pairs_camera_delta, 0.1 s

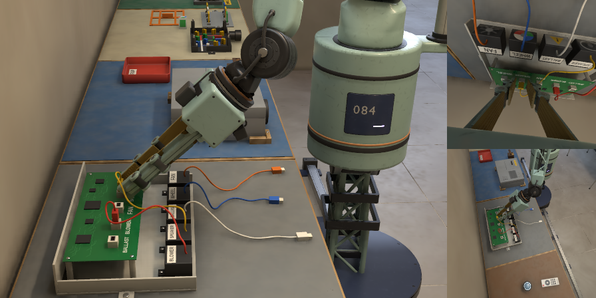R -166 55 1186, -72 64 26, 6 44 -90, 34. Base. Camera 648, 1 -90 -43

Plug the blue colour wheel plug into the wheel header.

position x=+8 y=-9 z=-3 rotation rx=+0.0 ry=+1.1 rz=-1.1 | base forward=+0 left=+0 turn_left=+0.0
